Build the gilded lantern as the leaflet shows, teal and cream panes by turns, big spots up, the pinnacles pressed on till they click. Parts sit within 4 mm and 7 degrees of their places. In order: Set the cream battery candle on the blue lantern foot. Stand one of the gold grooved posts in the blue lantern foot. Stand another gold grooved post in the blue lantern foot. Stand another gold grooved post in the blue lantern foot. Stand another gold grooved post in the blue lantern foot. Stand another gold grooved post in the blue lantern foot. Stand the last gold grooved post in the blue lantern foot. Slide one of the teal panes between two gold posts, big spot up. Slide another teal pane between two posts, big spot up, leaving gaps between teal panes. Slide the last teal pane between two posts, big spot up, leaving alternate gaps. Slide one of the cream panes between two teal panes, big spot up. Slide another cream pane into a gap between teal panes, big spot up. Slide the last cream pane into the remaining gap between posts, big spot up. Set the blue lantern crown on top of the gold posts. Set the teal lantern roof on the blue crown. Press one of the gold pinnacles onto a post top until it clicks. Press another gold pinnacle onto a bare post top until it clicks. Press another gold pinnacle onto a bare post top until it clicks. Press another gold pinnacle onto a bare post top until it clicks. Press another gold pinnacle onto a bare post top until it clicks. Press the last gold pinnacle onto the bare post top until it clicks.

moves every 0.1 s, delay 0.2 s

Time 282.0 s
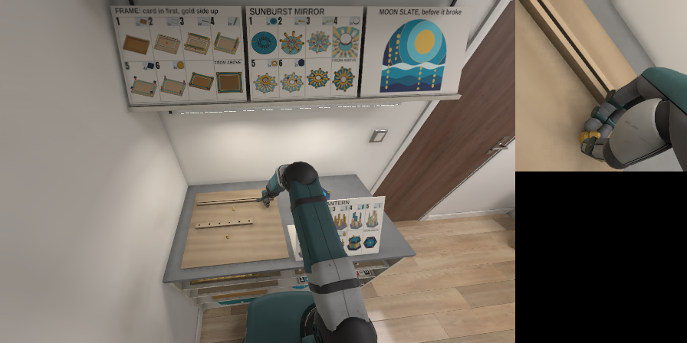C542 R515711413510598482475520595006t516537624i524558625m507558625e530585342

R502492499t500506498m499496498
R509484498501501500500
R519477495501503500500
R533470492501505500500
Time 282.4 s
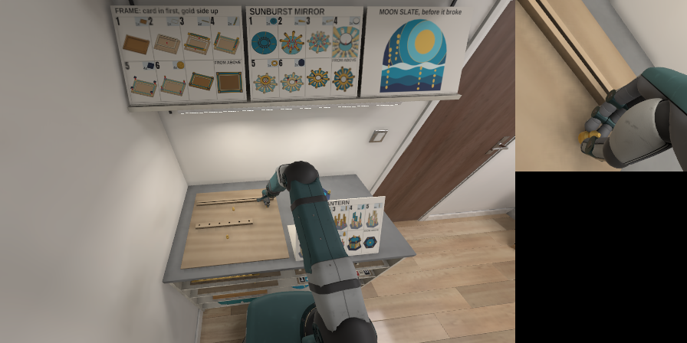C542 R516709413510598482475520595006t516537624i523558625m506558625e531582341

R544467489502507500500
R551466487503509500500i500497499
R556465486502510500500m500495498
R558465486502510499500
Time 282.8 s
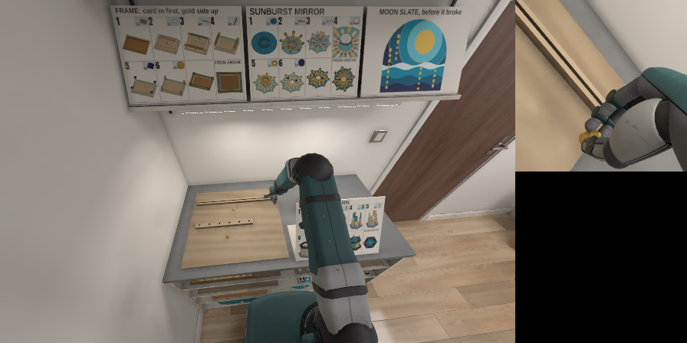C542 R530697409509598485483517597006t516538624i523558625m506558625e540569334

R559466486502510499500
R559470486502511499500
R559476486502511499500
R555486487502510499500
